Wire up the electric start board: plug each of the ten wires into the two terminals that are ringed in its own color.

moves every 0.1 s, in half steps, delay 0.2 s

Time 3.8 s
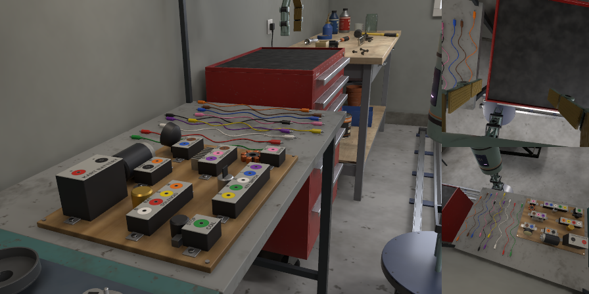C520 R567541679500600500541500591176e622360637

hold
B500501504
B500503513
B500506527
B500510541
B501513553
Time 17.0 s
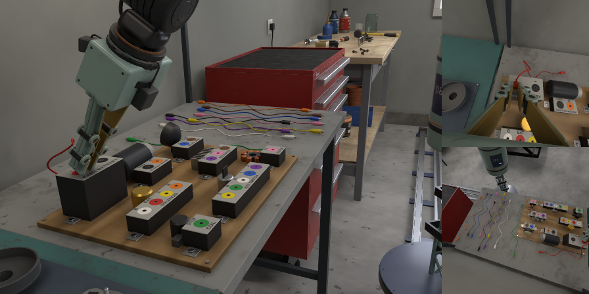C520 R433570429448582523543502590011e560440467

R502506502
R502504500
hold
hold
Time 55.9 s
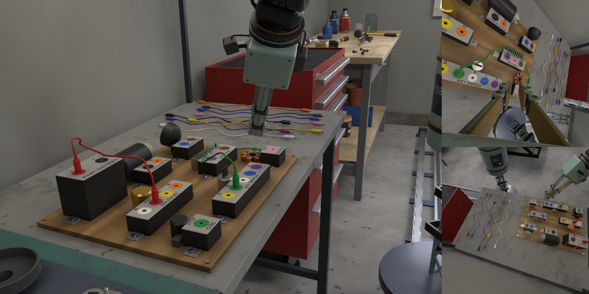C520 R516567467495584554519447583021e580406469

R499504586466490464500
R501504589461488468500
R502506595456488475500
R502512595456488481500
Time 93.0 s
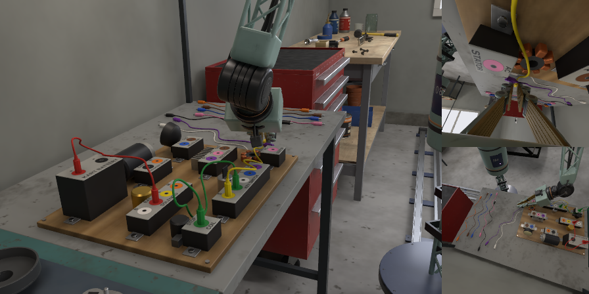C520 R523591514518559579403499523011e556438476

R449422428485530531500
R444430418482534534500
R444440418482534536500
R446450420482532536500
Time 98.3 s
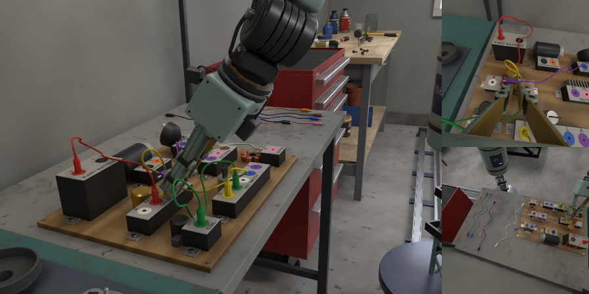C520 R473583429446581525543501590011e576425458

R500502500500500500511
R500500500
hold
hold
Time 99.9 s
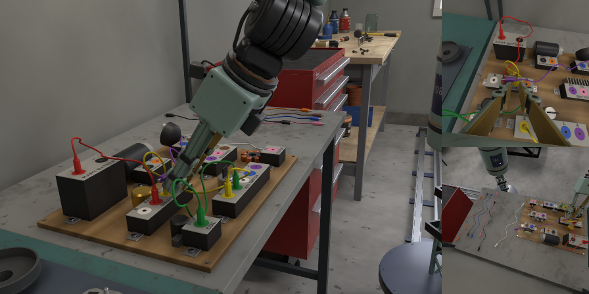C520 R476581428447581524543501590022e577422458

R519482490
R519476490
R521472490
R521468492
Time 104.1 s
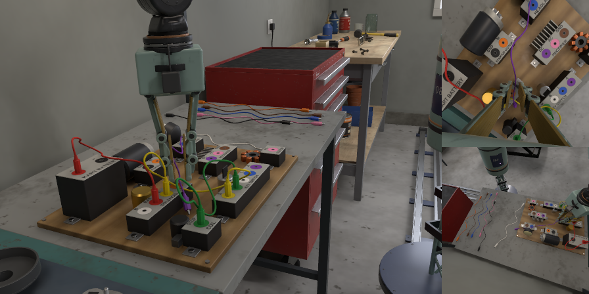C520 R474584445500600500599500512019e555425488

hold
hold
hold
hold
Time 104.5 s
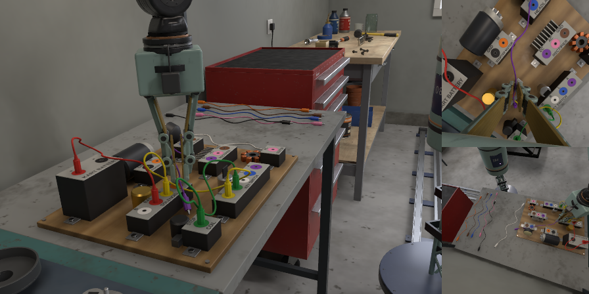C520 R474584446500600500599500512004e555425488

hold
R500488500
R500472502
R501446506
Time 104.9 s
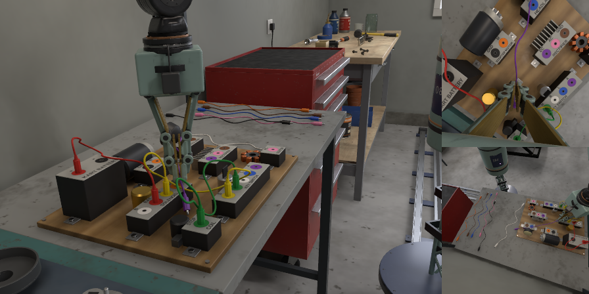C520 R474584446500600500599500512001e555425488

R506426515
R520412538
R535414566
R551436592500492498500
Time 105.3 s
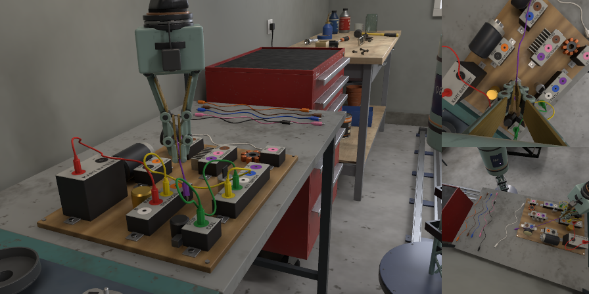C520 R475572448499600500599501512001e558418490

R563464605502482496500
R571486610502466496500
R571496608504454496500
R570502602504448496500
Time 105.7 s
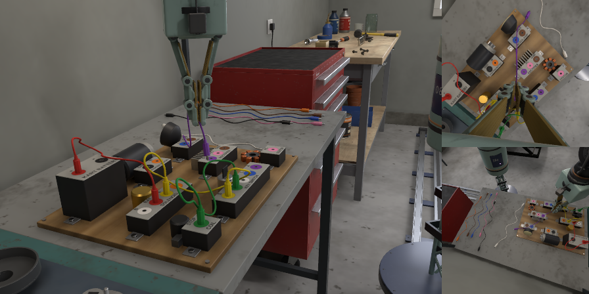C520 R486560467498600499598502521001e566398501

R569506594505448494500
R567508590505448494500
R567510586504448496500
R566512583504448496500
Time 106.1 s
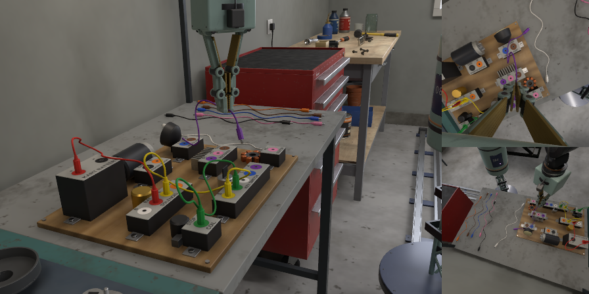C520 R500560487498600499584502555001e572386512

R566516581502448496500
R566520581502448496500
R568524584502448498500
R569528586504448498500
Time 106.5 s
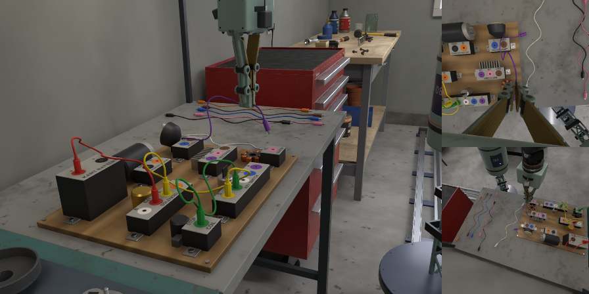C520 R514563504499600499558502582001e575379521

R571536586504450498500
R568548582502454496500
R563554573502460496500
R550548558502474496500
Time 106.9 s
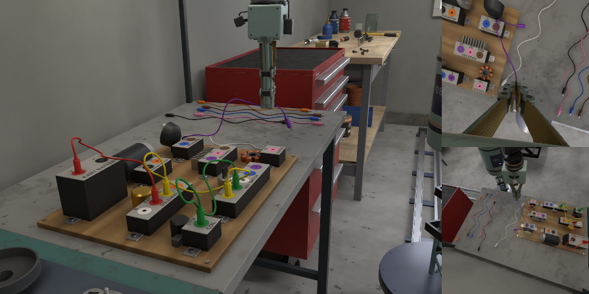C520 R528570522498600499524501597001e575376531

R538538542502488498500
R523526527
R514518516
R507508507
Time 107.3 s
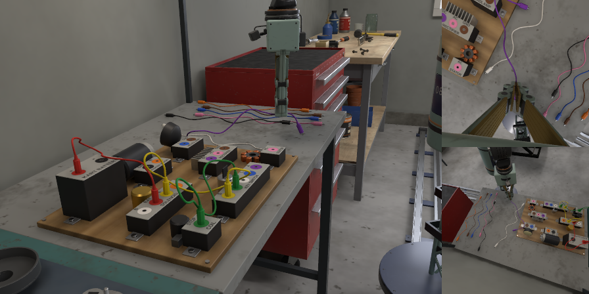C520 R538579533500600499508501600001e570380538

R504504502502500500500
hold
R500500500
hold
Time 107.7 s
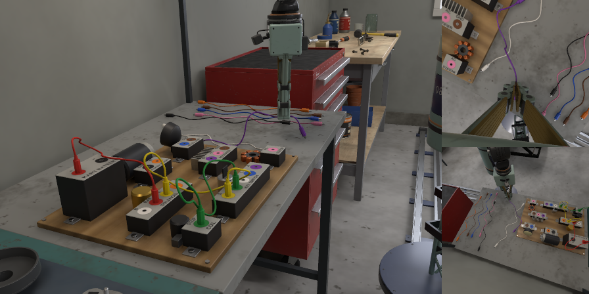C520 R539581535500600500508500600001e569382539

hold
hold
hold
hold
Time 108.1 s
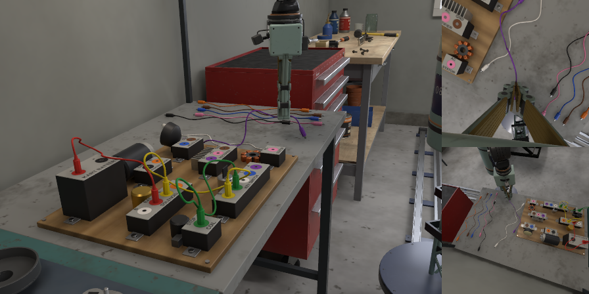C520 R539581535500600500508500600001e569382539

hold
hold
hold
hold
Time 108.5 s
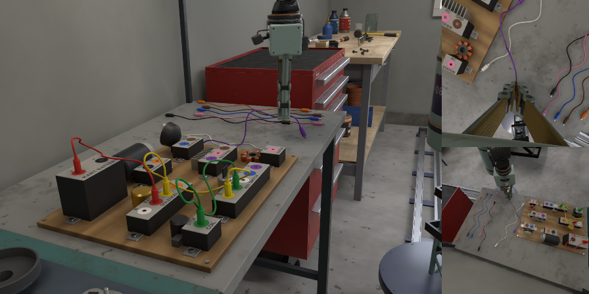C520 R539581535500600500508500600001e569382539

hold
R494508501
R484518502
R472534503
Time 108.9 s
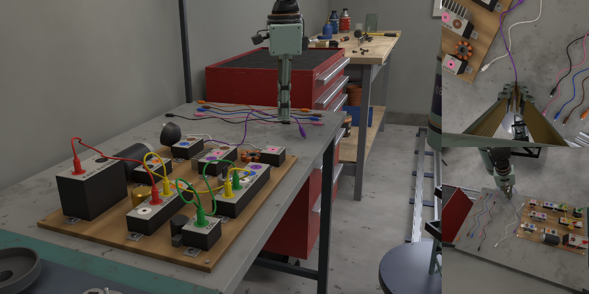C520 R539581535500600500508500600001e569382539

R464546502
R466550502
R474546501
R482532502
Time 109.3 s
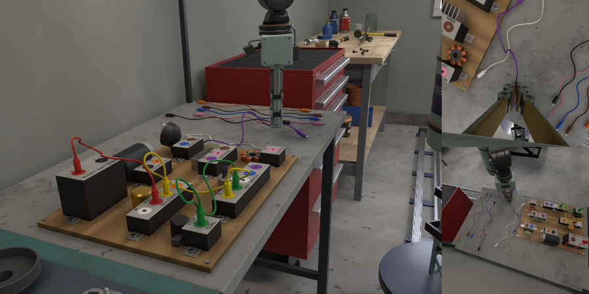C520 R533589535501600500508500600001e563388539

R490520501500500502500
R496508502
R498504500500500500524
R500502500
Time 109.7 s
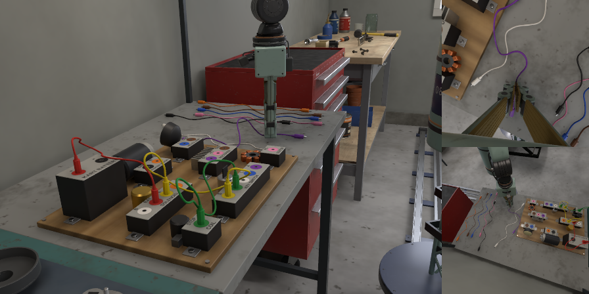C520 R530595535500600500508500600001e557395539

hold
hold
hold
hold
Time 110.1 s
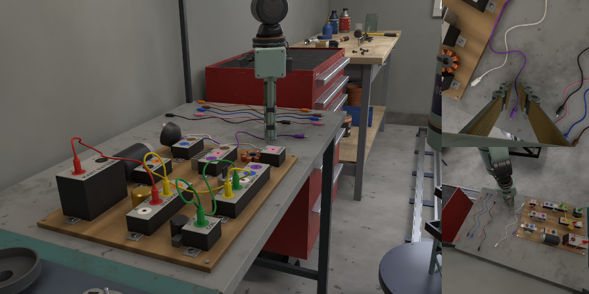C520 R530595535500600500508500600026e557396539

hold
hold
hold
hold
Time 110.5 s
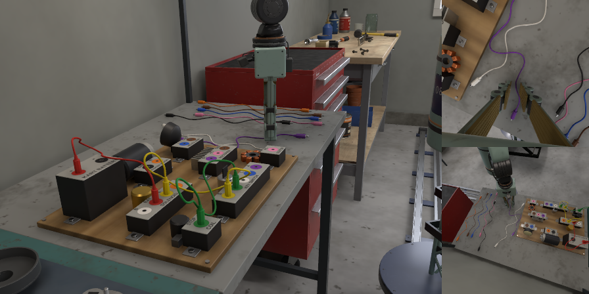C520 R530595535500600500508500600026e557396539

hold
hold
hold
R500490500500500500496
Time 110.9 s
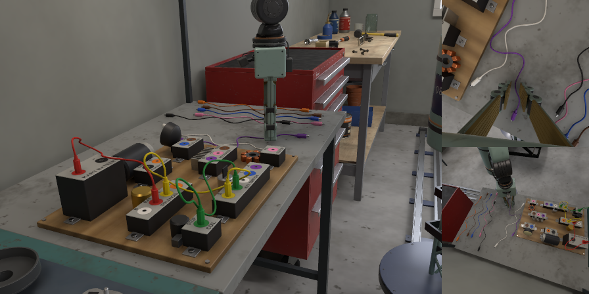C520 R530595535500600500508500600026e557396539

R496478500
R482462502500500502500
R461452504500504504500
R433444505501514510500
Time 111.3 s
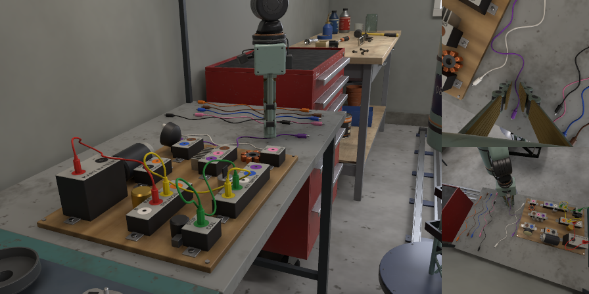C520 R529592535500600500508500600022e558394539

R415448507504524519500
R413458507504526521500
R423468506504526519500
R427474506506526517500
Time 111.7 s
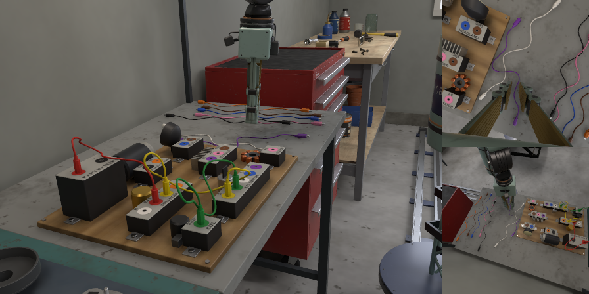C520 R515581537491600502519500598022e564387540

R421474506506528517500
R411472505506530517500
R399472505506532515500
R389472506509536513500
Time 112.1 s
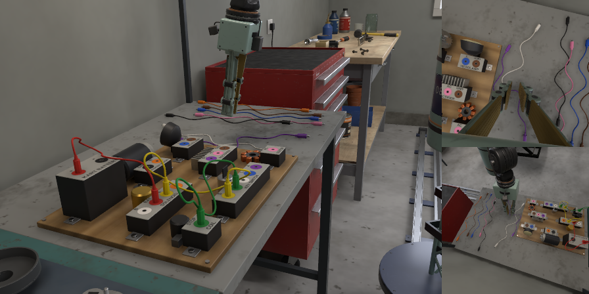C520 R499576538482598507538500592022e565386539

R385476508509536511500
R390484509507530509500
R407492508503524508500
R431504507503516506500
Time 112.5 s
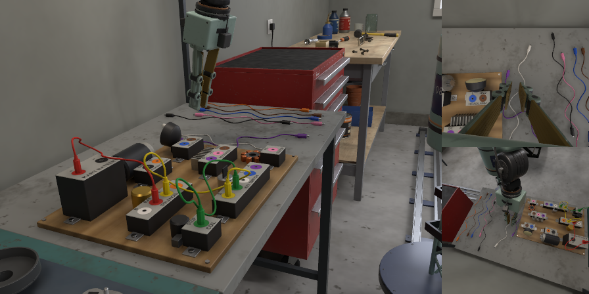C520 R477570539479596517560499580022e562391536

R453510505502510504500
R476516501502504504500
R490514503
R498510500
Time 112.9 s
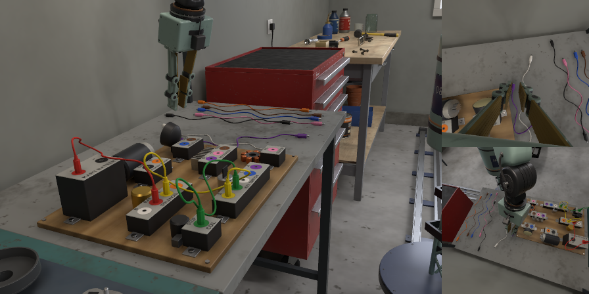C520 R464571540480596520568499573022e556398535

R500506500
hold
hold
hold
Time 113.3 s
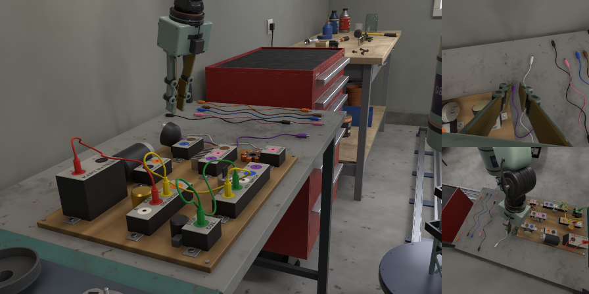C520 R463573540479596520568500573022e555400535

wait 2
R498504502504482496500
R498508502507464495500
R498512504509454493500
R498510504509452491500
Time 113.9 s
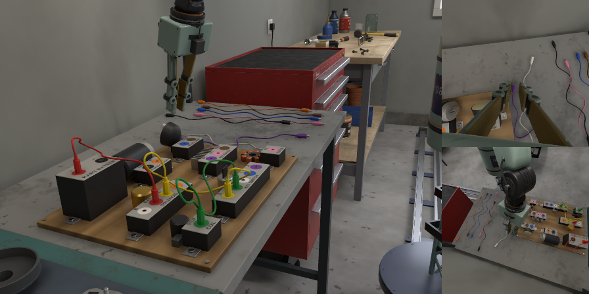C520 R463573541478595520565499576022e554400535

R498510504509452491500
R496508504509452491500
R498508502509452493500
R498508502509452493500
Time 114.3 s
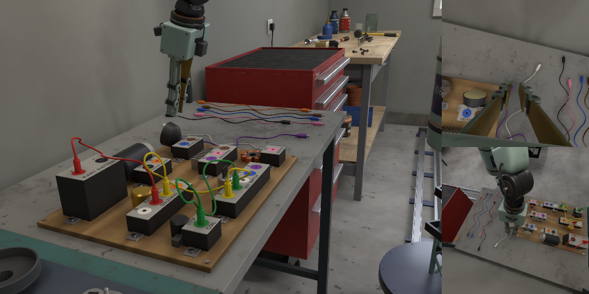C520 R462575541478596519535490593022e553402536

R500510502509452491500
R498508502509452491500
R498508502509452491500
R500508500509452493500
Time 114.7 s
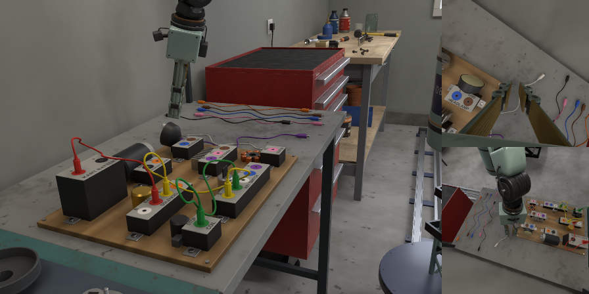C520 R462577542477596517500482598022e553402537

R500508500509452493500
R498510502509452491500
R498508502509452491500
R500508502509454491500
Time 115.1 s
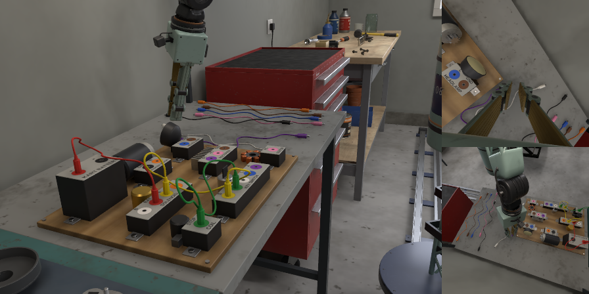C520 R462579542477596516465477591022e552403538

R500508502509452493500
R498508502509452493500
R498508500509452491500
R500506500509452491500
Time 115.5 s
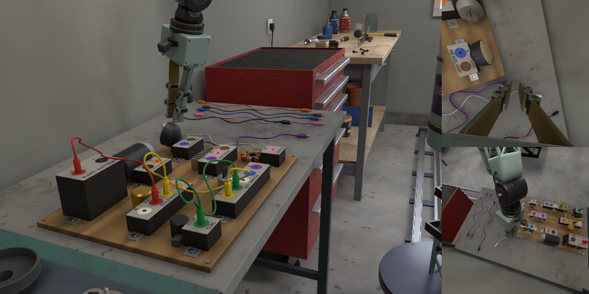C520 R462581542478596514435474571022e551405539

R500508500509452491500
R500508502509452493500
R498508500509452493500
R500508500509452491500
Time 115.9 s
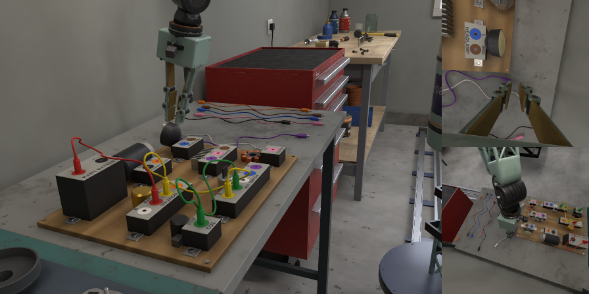C520 R462582542479597513413476542022e550406539

R500510500509452491500
R500510500509452491500
R500510500509454493500
R498508500509454493500
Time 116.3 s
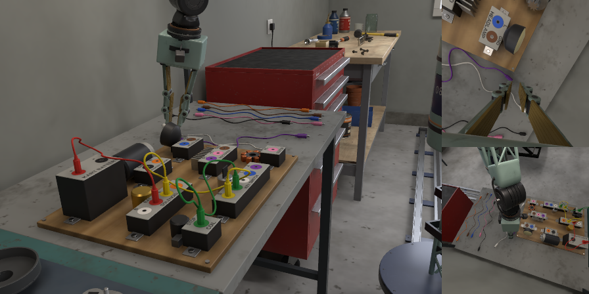C520 R461584542481597513402480507022e549408540

R500508500509452491500
R498508500509452491500
R500510500509452491500
R500510500509452493500
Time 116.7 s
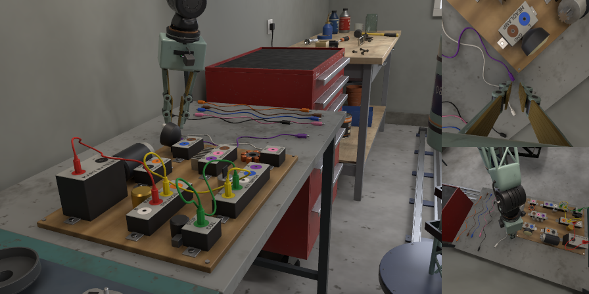C520 R461586542483598513405487472022e548410540

R500510500509452493500
R500514500509454493500
R500522500507466495500
R500530500504480496500
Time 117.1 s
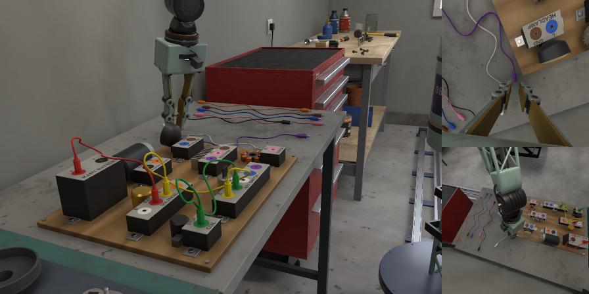C520 R461588542484598513420495440022e547412539

R498530500502492498500
R498520500
R500512500
R502506500500500500478
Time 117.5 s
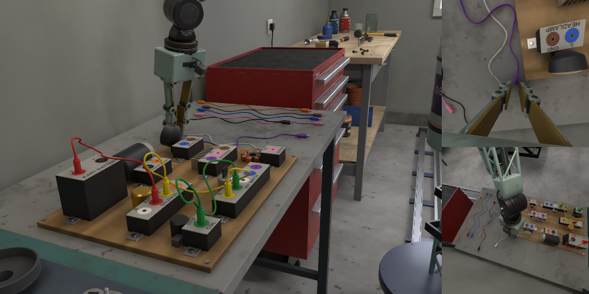C520 R461593542485598514432500427022e544416539

hold
hold
hold
hold
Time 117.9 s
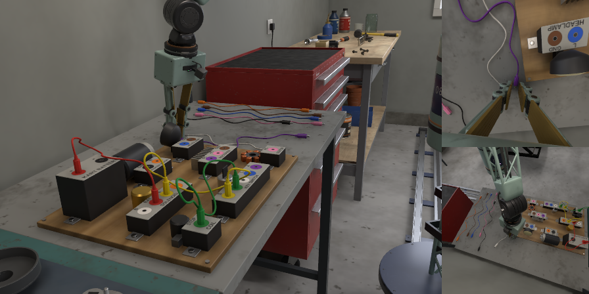C520 R461595542485598514432500427014e544417538

hold
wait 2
R500488500
R500474502
R503460514
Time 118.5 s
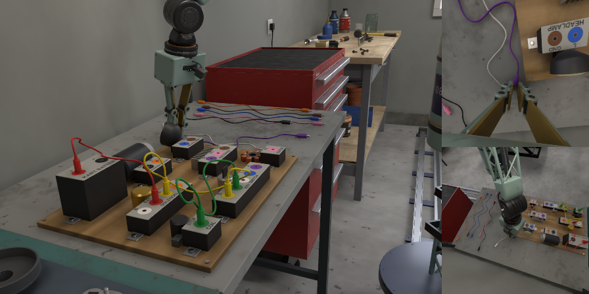C520 R461595542485598514432500427011e544417538

R503462524
R510494523
R515530514
R514544501
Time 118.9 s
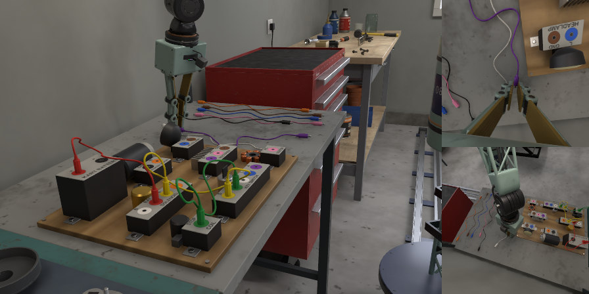C520 R462588546484598514432499427011e546412540

R511530495
R505512494
R502506498500500500518
hold
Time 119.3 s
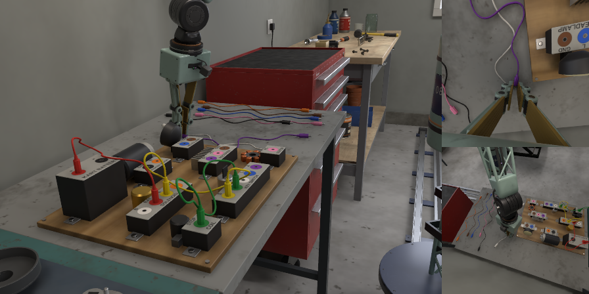C520 R464595546485598514432500427011e545415541

hold
hold
hold
hold
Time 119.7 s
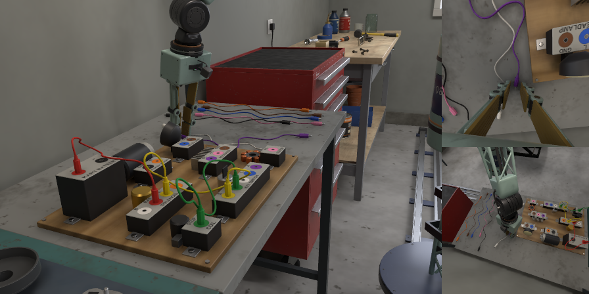C520 R464595546485598514432500427029e544415541

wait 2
R500490498500500500492
R502478496502500500500
R507466489513502493500
R512466481525506489500
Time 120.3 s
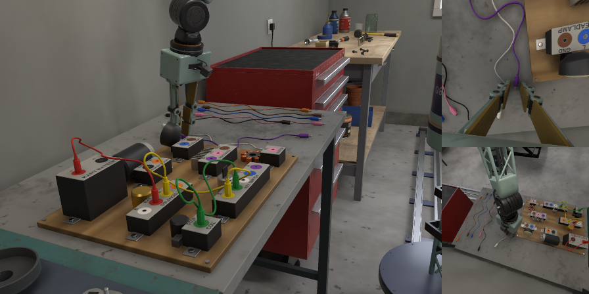C520 R464594546485598514432500427029e545415541

R513478475539510490500
R516486478549510497500
R516492478552506507500
R516492480550502519500
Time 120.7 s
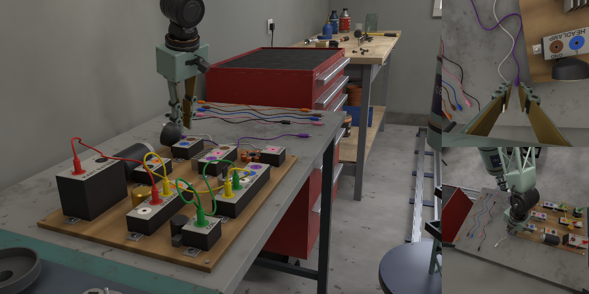C520 R467588542491594532429516432021e546414531

R518496482545496529500
R516498484537492534500
R518498486528488537500
R517498488518486538500
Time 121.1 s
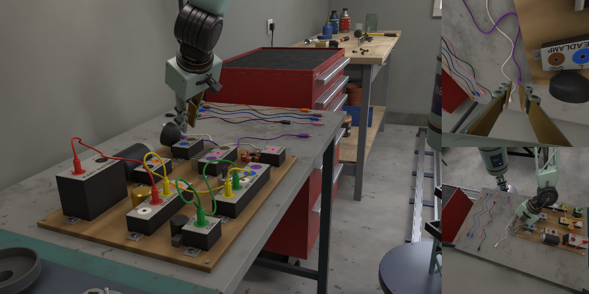C520 R471587538479578559425526439021e548420511

R519498488512484539500
R519498490506482537500
R519498490500480536500
R517500492497484528500
